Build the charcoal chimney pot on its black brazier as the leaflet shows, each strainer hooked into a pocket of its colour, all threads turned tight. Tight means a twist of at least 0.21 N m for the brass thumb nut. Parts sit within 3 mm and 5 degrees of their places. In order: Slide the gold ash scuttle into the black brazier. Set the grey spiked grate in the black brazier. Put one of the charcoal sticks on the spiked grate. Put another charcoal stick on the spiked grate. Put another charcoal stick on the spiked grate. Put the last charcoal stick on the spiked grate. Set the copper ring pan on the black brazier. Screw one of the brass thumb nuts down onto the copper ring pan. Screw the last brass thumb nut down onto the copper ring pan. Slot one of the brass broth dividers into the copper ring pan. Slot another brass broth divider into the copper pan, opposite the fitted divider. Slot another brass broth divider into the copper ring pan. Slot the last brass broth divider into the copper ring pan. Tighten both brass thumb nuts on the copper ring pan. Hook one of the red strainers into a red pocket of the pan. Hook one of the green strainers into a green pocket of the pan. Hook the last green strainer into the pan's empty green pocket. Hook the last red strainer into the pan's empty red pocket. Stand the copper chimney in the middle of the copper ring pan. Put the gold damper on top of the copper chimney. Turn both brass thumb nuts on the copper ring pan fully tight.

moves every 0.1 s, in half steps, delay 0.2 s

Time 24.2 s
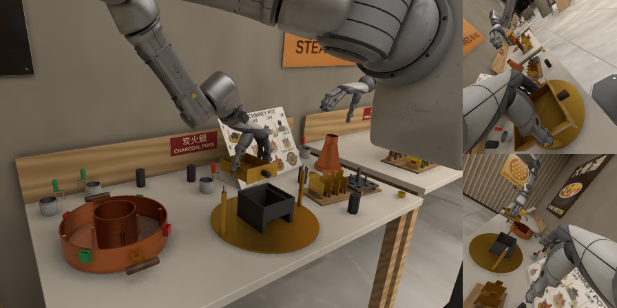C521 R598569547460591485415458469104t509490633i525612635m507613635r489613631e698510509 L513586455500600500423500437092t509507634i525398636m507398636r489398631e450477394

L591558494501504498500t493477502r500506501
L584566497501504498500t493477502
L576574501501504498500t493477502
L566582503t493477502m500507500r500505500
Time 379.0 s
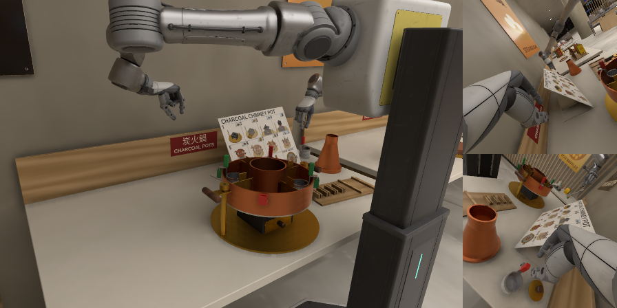C521 R590606643500600500432500427015t515529635i517572635m507547580r489543571e661524609 L451569528527591532441542431010t515468635i517431635m507453580r489456571e450500423

hold
R502510497
R504532495
R504548495
R504552495
R502548497
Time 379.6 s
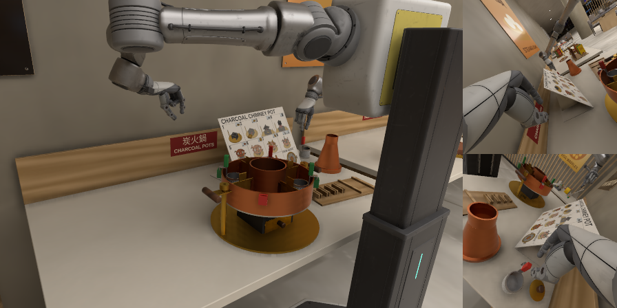C521 R590609642500600500432500427015t515529635i517572635m507547580r489543571e660526609 L452569528527591532441542431010t515468635i517431635m507453580r489456571e450500423

R502540497
R502528497
hold
R501502498
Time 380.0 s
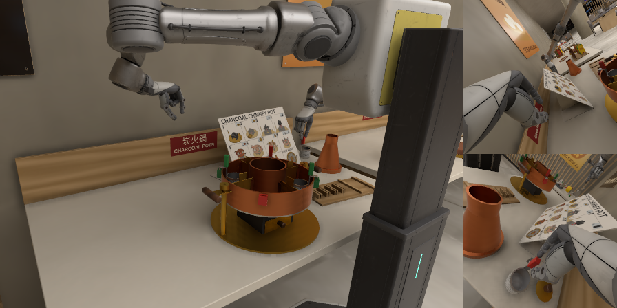C521 R591619642500600499432499427015t515529635i517572635m507547580r489543571e656533607 L451569528527591532441542431010t515468635i517431635m507453580r489456571e450500423

R501498498
hold
Rt501505500i500497500
Rt501507500i500495500
hold
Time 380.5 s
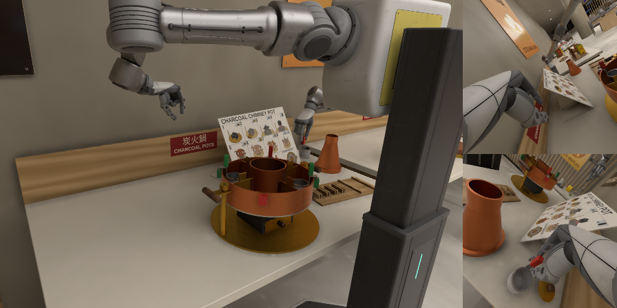C521 R591621642500600500432500427015t515529635i517572635m507547580r489543571e656534607 L451569528527591532441542431010t515468635i517431635m507453580r489456571e450500423

Rt501506500i500495500
Rt501505500i500495500
Rt501505500i501495500
Rt500501499i500498499
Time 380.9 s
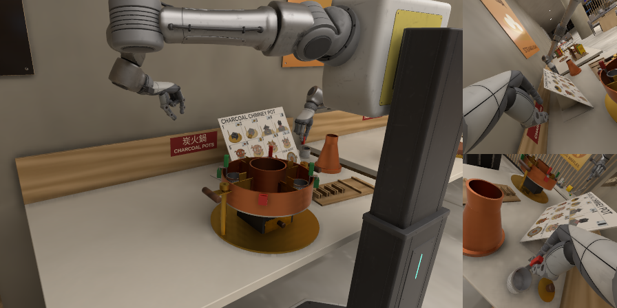C521 R591621642500600500432500427005t516536635i517567636m507547580r489543571e656534607 L451569528527591532441542431010t515468635i517431635m507453580r489456571e450500423

Rt502515494i503485494m500500499r500500498
Rt503530487i505471487m500500497r500500497
Rt505540480i507463480r500500497
Rt505538480i507464480m500500496r500500497
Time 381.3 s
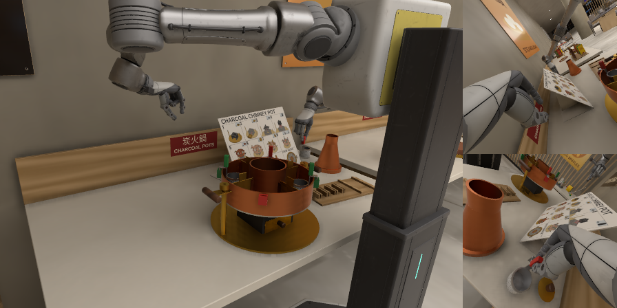C521 R591621642500600500432500427001t517538634i517563635m507547579r489543570e656534607 L451569528527591532441542431010t515468635i517431635m507453580r489456571e450500423

Rt505538480m500500497r500500497
R502486497t505538480i507464480m500500497r500500497
R501464496500498500500t505537481m500500497r500501497
R499436492500494500500t505537481m500500497r500501497
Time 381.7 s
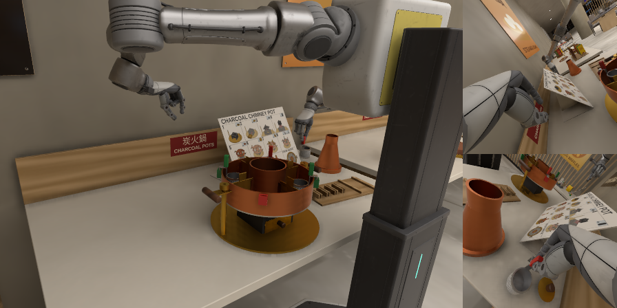C521 R591621642500600500432500427000t517540634i517563635m507547575r489543566e656534607 L451569528527591532441542431010t515468635i517431635m507453580r489456571e450500423

R498412486500492500500t505537481m500500497r500501497
R494398478500492500500t505537481m500500497r500501497
R490394467500492500500t505537481m500500497
R486398459500490500500t505537481m500501497r500501498
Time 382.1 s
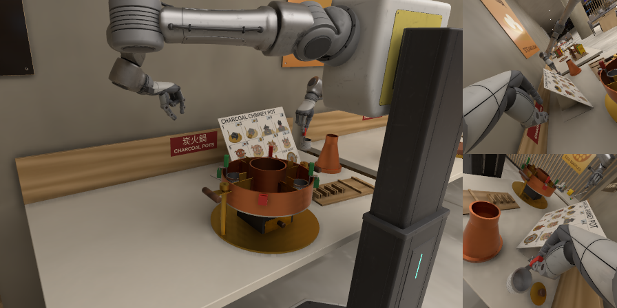C521 R590607640500600500435500424000t517540634i517563635m507547572r489545563e660526609 L452569528528591532441542431010t515468635i517431635m507453580r489456571e450500423

R484400452497490500500t505537481r500501499
R481406442497490500500t505537481m500501498r500501499
R479412433498490499500t505537481
R477420426498490499500t505537481
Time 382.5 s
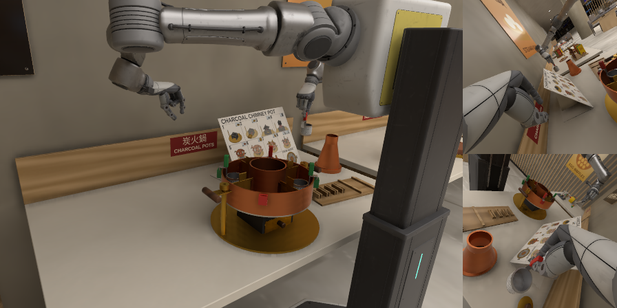C521 R587588633500600501440501420000t517540634i517563635m507548569r489546561e667513610 L452569528528591532441542431010t515468635i517431635m507453580r489456571e450500423

R473424421497490500500t505537481
R473430418497490500500t505537481
R470436411497490500500t505537481
R468444407497490500500t505537481e482472506
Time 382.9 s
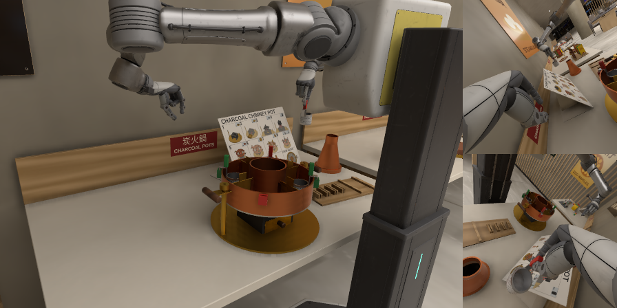C521 R581570616500600501447501415000t517540634i517563635m507548568r489546560e670503610 L452569528528591532441542431010t515468635i517431635m507453580r489456571e450500423

R468452404499490502500t505537481
R468458401499490502500t505537481
R466464400497490500500t505537481
R466470397498490499500t505537481
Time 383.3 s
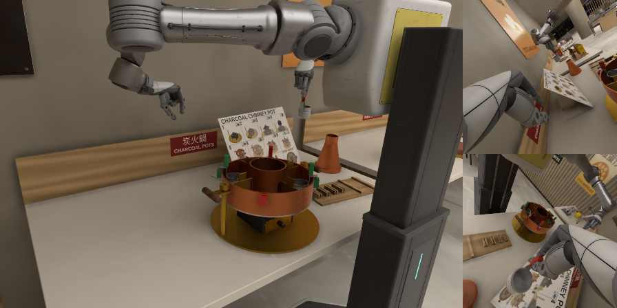C521 R576560599500600501452501412000t517540634i517563635m507548568r489546560e667497611 L451568528528591532441542431010t515468635i517431635m507453580r489456571e450500423

R464478396500490500500t505537481
R466484395499490502500t505537481
R466488395497490500500t505537481
R466492397497492500500t505537481
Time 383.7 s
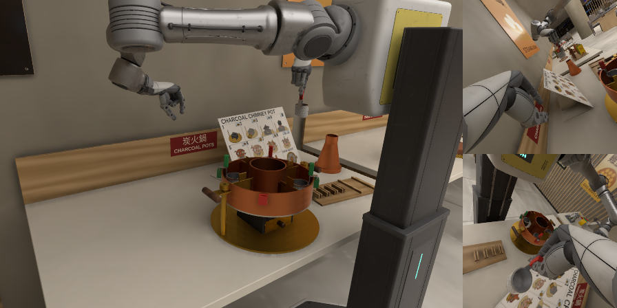C521 R567553575500600501459502409000t517540634i517563635m507548568r489546560e658495613 L451569528528591532441542431010t515468635i517431635m507453580r489456571e450500423

R466498400499492502500t505537481
R474506416499492502500t505537481 L503498500
R484514442499494502500t505537481
R493516469t505537481
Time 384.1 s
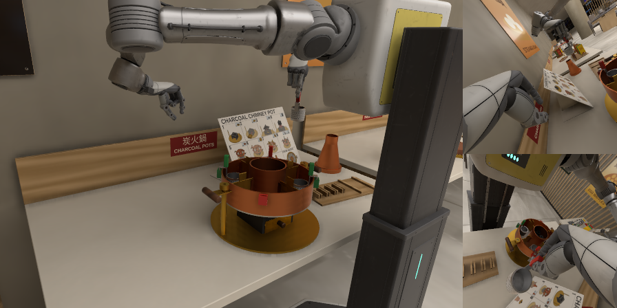C521 R559552554501600501466501406000t517540634i517563635m507548568r489546560e643495615 L451569528528591532441542431010t515468635i517431635m507453580r489456571e450500423

R501508488t505537481
Rt505537481
R503498500t505537481
Rt505537481
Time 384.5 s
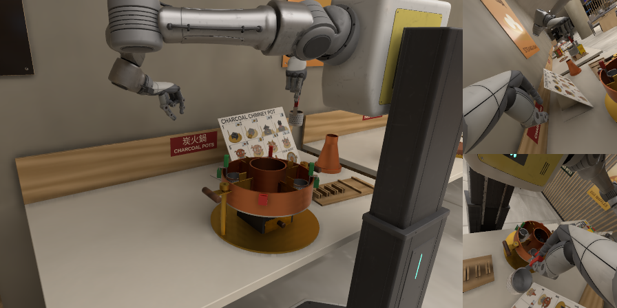C521 R558555548500600501467501406000t517540634i517563635m507548568r489546560e636497615 L451569528528591532441542431010t515468635i517431635m507453580r489456571e450500423

Rt505537481 B498503500
Rt505537481 B493510500
Rt505537481 B486521500
Rt505537481 B478533500
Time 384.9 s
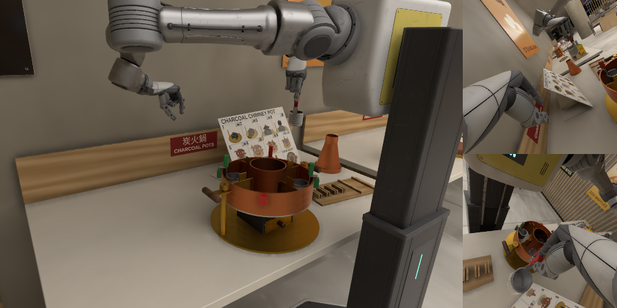C521 R557555548500600500467500406000t517540634i517563635m507548568r489546560e635497615 L451569527527591532441542431010t515468635i517431635m507453580r489456571e450500422

Rt505537481 B472542500
Rt505537481 B468548500
Rt505537481 B466551500
Rt505537481 B465552500
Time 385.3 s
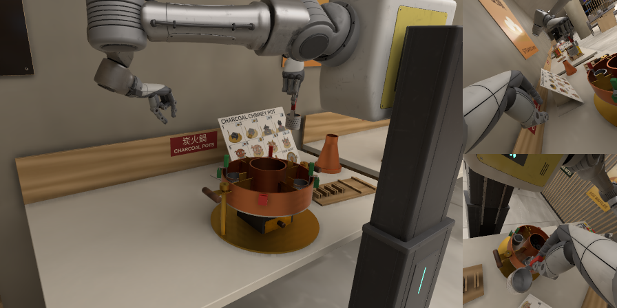C521 R551555531500600500467500406000t517540634i517563635m507548568r489546560e630497601 L445568511527591532441542431010t515468635i517431635m507453580r489456571e444500408

Rt505537481 B466551500
Rt505537481 B469546500
Rt505537481 B474539501
Rt505537481 B481529501
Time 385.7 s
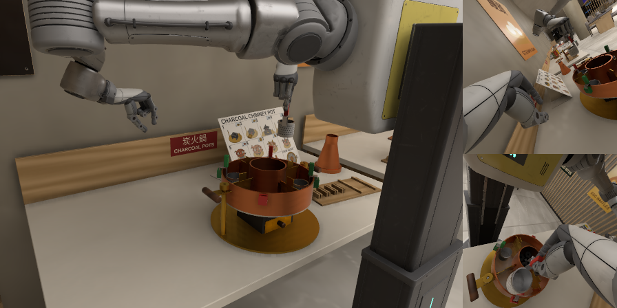C521 R541555506500600501467501406000t517540634i517563635m507548568r489546560e620497576 L435569486528591532441542431010t515468635i517431635m507453580r489456571e434500384

Rt505537481 B488518500
Rt505537481 B495507500
Rt505537481
Rt505537481
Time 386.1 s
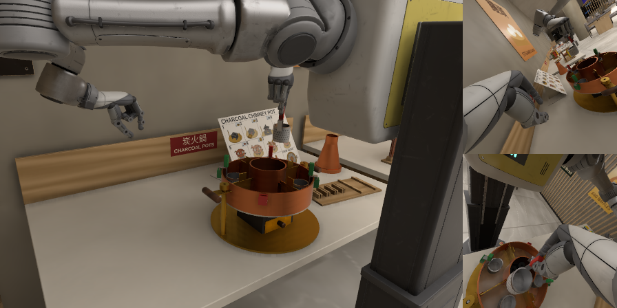C521 R536555494500600501467501405000t517540634i517563635m507548568r489546560e615497562 L430569473528591532441543431010t515468635i517431635m507453580r489456571e429500370

Rt505537481
R500496490500498500500t505537481
Rt505537481
Rt505537481
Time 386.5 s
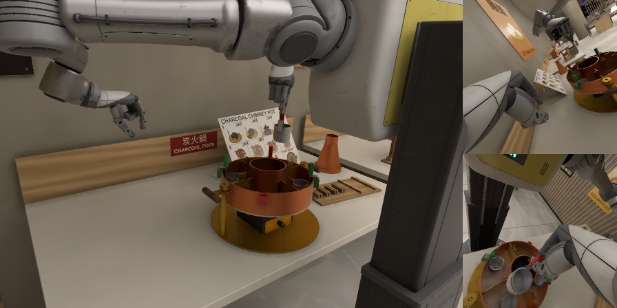C521 R537555495500600500467500405000t517540634i517563635m507548568r489546560e614497562 L430569475527591532441542431010t515468635i517431635m507453580r489456571e429500369

Rt505537481
R505500504t505537481
Rt505537481
Rt505537481
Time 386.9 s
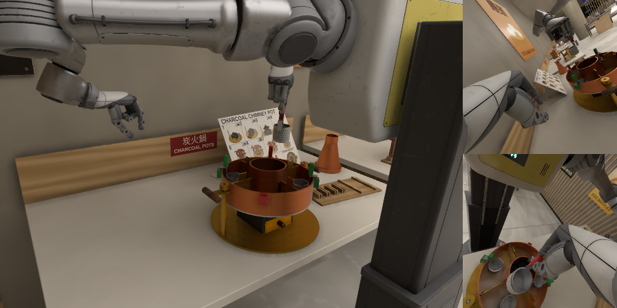C521 R536555494500600500468500405000t517540634i517563635m507548568r489546560e614497562 L430569474528591532441542431010t515468635i517431635m507453580r489456571e429500369

R502496494t505537481
R500494490t505537481
R496490479500498500500t505537481
R490488467500496500500t505537481
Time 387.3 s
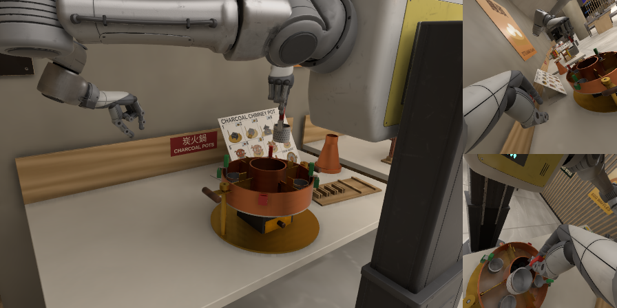C521 R536555494500600500468500405000t517540634i517563635m507548568r489546560e614497562 L430569474527591532441542431010t515468635i517431635m507453580r489456571e429500369

R484490449500494500500t505537481
R477494432500494500500t505537481
R474500419500492500500t505537481
R472510412499492502500t505537481
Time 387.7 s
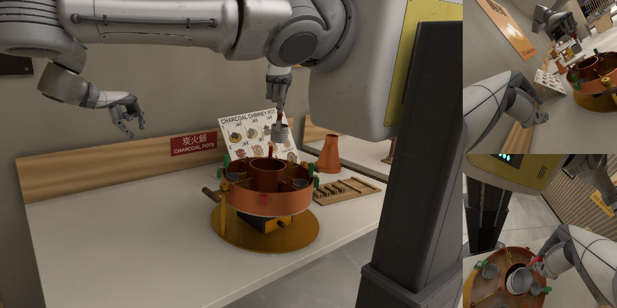C521 R534553487500600500470500404000t517540634i517563635m507548568r489546560e606496561 L430569474527591532441542431010t515468635i517431635m507453580r489456571e429500369

R472524412499492502500t505537481
R473538418499490502500t505537481
R478548430500492503500t505537481
R485554445500494503500t505537481
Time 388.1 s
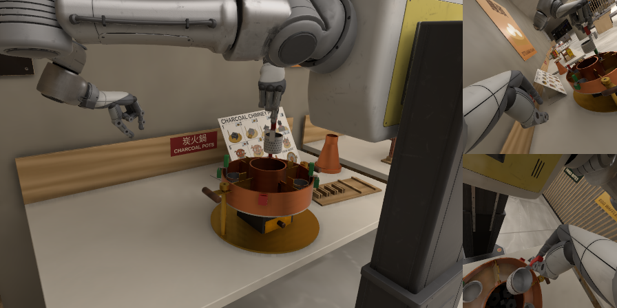C521 R526557467501600500477500403000t517540634i517563635m507548568r489546560e587497557 L430569474528591532441542431010t515468635i517431635m507453580r489456571e429500369

R490556461499494502500t505537481
R496552476t505537481
R500540487499498502500t505537481
R502528494t505537481
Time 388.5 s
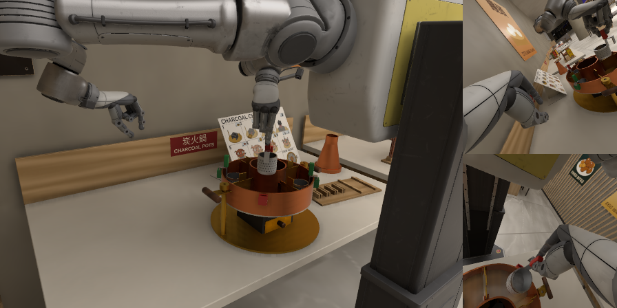C521 R522567457500600500482500402000t517540634i517563635m507548568r489546560e573504551 L430569474528591532441542431010t515468635i517431635m507453580r489456571e429500369

R504518498t505537481
R503510500t505537481
Rt505537481
R503500500t505537481
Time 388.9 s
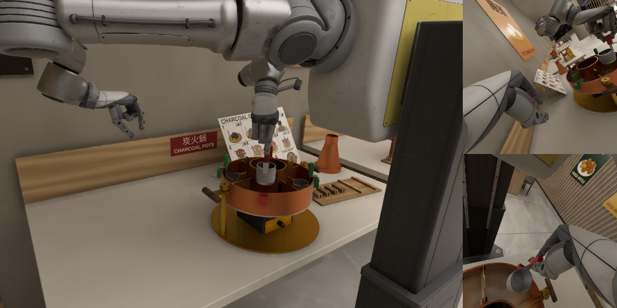C521 R522575456500600500483500402000t517540634i517563635m507548568r489546560e571509549 L430569474527591532441542431010t515468635i517431635m507453580r489456571e429500369

Rt505537481
Rt505537481
Rt505537481
Rt505537481
Rt505537481
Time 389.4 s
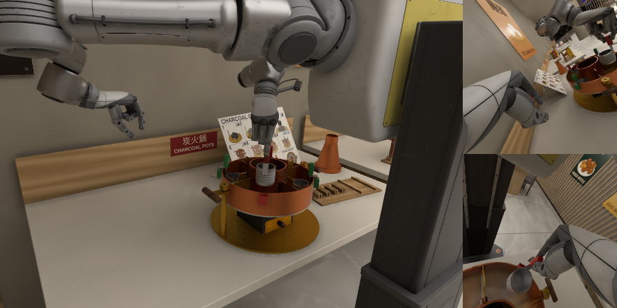C521 R522575456500600500483500402000t517540634i517563635m507548568r489546560e571509549 L430569474527591532441542431010t515468635i517431635m507453580r489456571e429500369

Rt505537481
Rt505537481
Rt505537481
Rt505537481
Rt505537481
R504504498t505537481
R504524495500500497500t505537481
R502546494498500496500t505537481
R502558494t505537481
R504560498t505537481
R503550500500500500500t505537481
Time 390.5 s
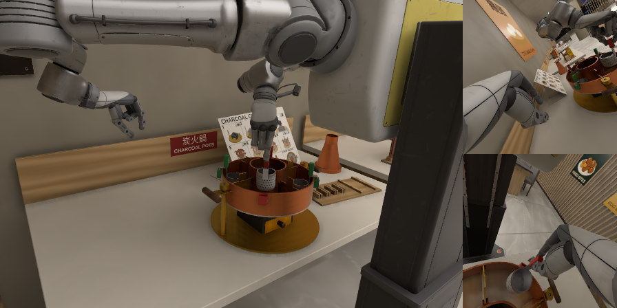C521 R522580455502600499483499402000t517540634i517563635m507548568r489546560e571513548 L430569474527591532441542431010t515468635i517431635m507453580r489456571e429500369

R504538498t505537481
R504530498t505537481
R503526500t505537481
R503514500t505537481
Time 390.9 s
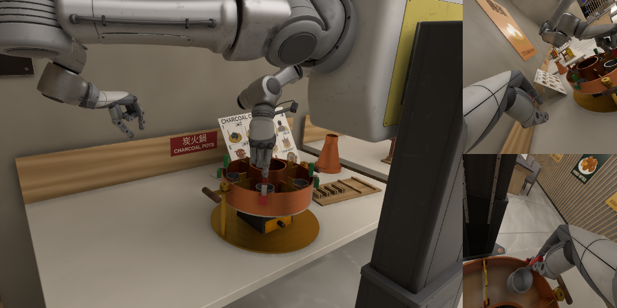C521 R522591455502600499483499402000t517540634i517563635m507548568r489546560e571521547 L430569474527591532441542431010t515468635i517431635m507453580r489456571e429500369

Rt505537481
Rt505537481
R503498500t505537481
Rt505537481
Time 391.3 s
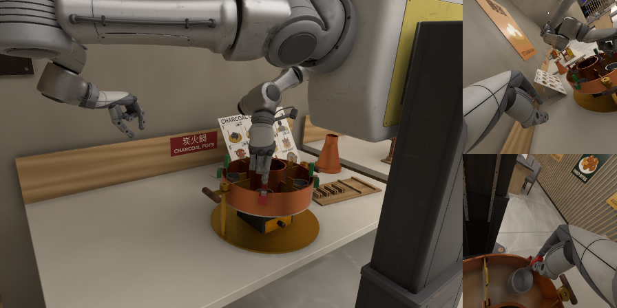C521 R522595455502600499483499402000t517540634i517563635m507548568r489546560e572524546 L430569474527591532441542431010t515468635i517431635m507453580r489456571e429500369

R503500500t502524491i504476490
R503502500t500504499i500496499
R504504498t500499500i499500500
Ri498500500
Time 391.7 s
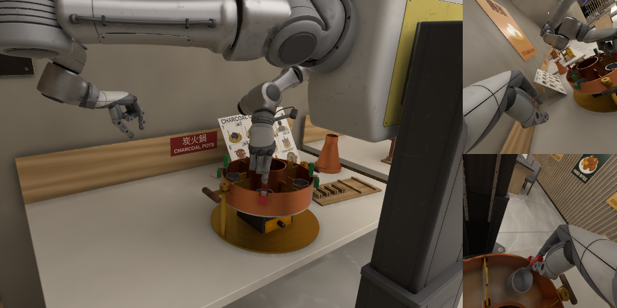C521 R522595455502600499483499402000t517540634i518563635m507548568r489546560e572524546 L430569474527591532441542431010t515468635i517431635m507453580r489456571e429500369

Rt500500499i499500499
Rt500500499i499501499
R503492500t500497499i499504499
R503476500t499494500i499506500m500500502r500498504
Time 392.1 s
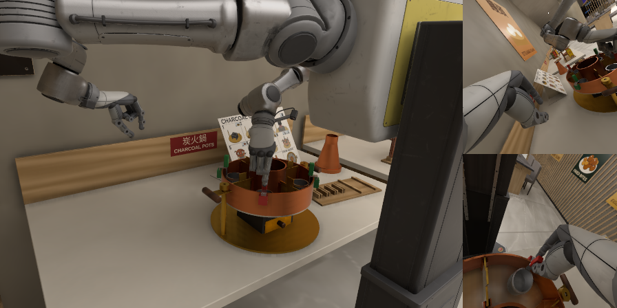C521 R522596455502600499483499402004t516537634i518565636m507548567r489546560e572524546 L430569474527591532441542431010t515468635i517431635m507453580r489456571e429500369

R503462500m500499508r500499506
R503462500t499497501i499501501m500499506r500500507
R503470500i500498500m500497506r500499506
R503480500m500500506r500499505
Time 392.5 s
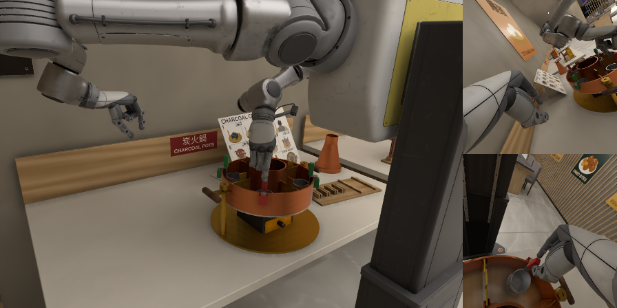C521 R522593455502600499483499402010t516533634i517570635m507548568r489545562e571521547 L430569474528591532441542431010t515468635i517431635m507453580r489456571e429500369

R503488500r500498504
R503494500
R504496498m499501502
hold
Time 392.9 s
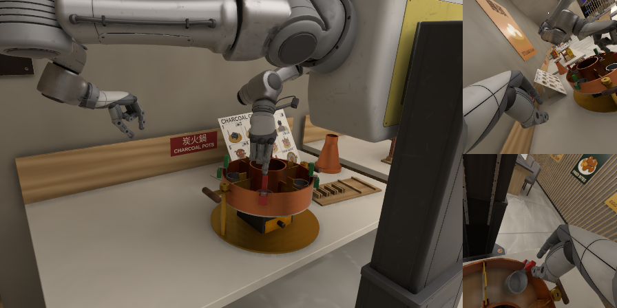C521 R522587455502600499483499402010t515531634i516569635m507546577r489544570e571518547 L430569474528591532441542431010t515468635i517431635m507453580r489456571e429500369

Rm500500501
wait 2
Ri500501500
Rt499493501i500510502m499500508
Rt496479502i502524503m498506528
Rt495467501i505535501m497532549
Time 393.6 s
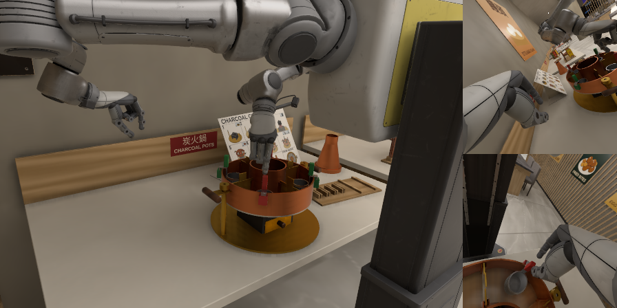C521 R522587455502600499483499402011t515532634i517569635m507547580r489543571e571518547 L430569474527591532441542431010t515468635i517431635m507453580r489456571e429500369

Rt495466497i507529498m498555546
Rt497477496i507520496m501557526
Rm503534506
Rm503517499
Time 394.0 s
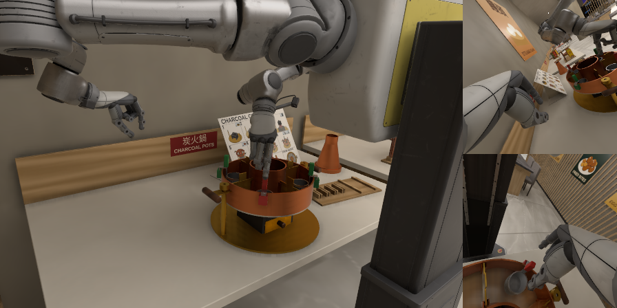C521 R522587455502600499483499402058t511506637i520599638m503562621r489543571e571518547 L430569474527591532441542431010t515468635i517431635m507453580r489456571e429500369

hold
R507494508500502500500t501505501i501503499m501496500
R519486525500506500500t501508501i501499499m500490500
R533482549500512500500t502511501i501495499m500487500
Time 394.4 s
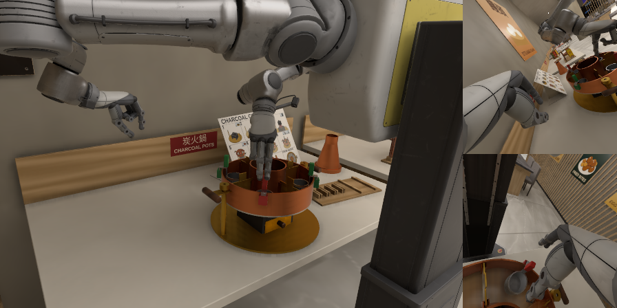C521 R522587455502600499483499402103t509490633i525607636m506610635r489543571e571518547 L430569474527591532441542431010t515468635i517431635m507453580r489456571e429500369

R549486574500516500500t502511500i500494499m500489500
R560492590500518500500t502509500m500495500
R565498596500520500500t501503500i500496499m500496500
R563498598502522501500t500502500
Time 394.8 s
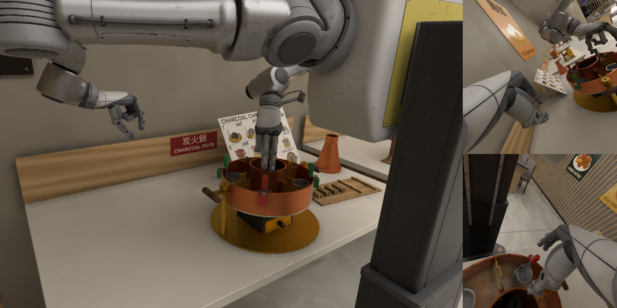C521 R528584465502600499475499403082t511502634i526601637m507599635r489543571e583515554 L430569474528591532441542431010t515468635i517431635m507453580r489456571e429500369

R562500596501522498500i500497500
R562500596501522498500t500502500i500501500m500499500
R560500595501520498500t500511500i500496500m500494500r500501498
R562500596501520498500t500501500i500498500m500500501r500501500
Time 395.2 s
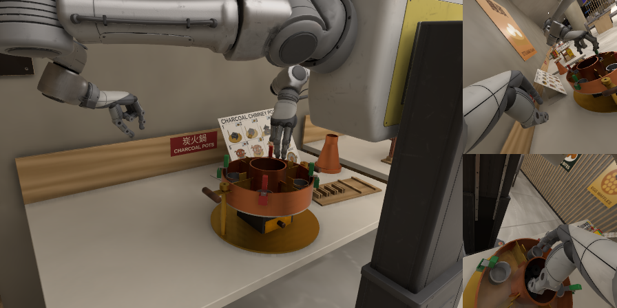C521 R541584486501600498460499408074t511506634i525597636m507595635r489543571e612511560 L430569474527591532441542431010t515468635i517431635m507453580r489456571e429500369

R563500598500522500500t500504500m500498500
R563500598502522501500t499495500m500503500r500500501
R562500596503522500500
R562500596501522498500i500499500
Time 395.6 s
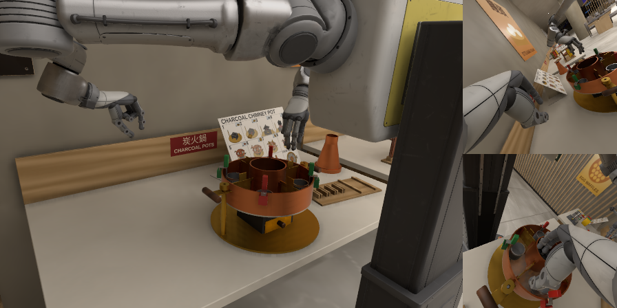C521 R553583506501600498446499416068t512510634i525595636m507593636r489544571e639507558 L430569474528591532441542431010t515468635i517431635m507453580r489456571e429500369

R562500596500520500500
R562500596502520501500e563472471
R562500596503522500500e552474475
R562498596501522498500
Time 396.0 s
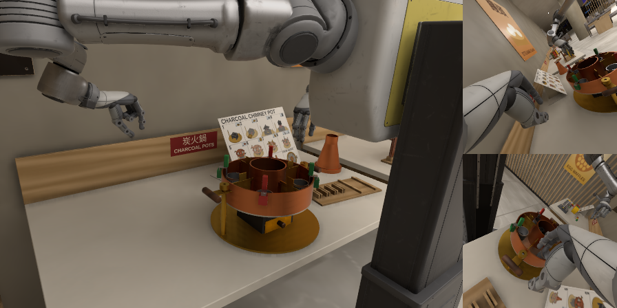C521 R566583527500600498434499425071t511507634i525595636m507594635r489544571e659503552 L430569474527591532441542431010t515468635i517431635m507453580r489456571e429500369

R560500595501522498500
R562500596503522500500
R560500595503520500500
R560498595503520500500
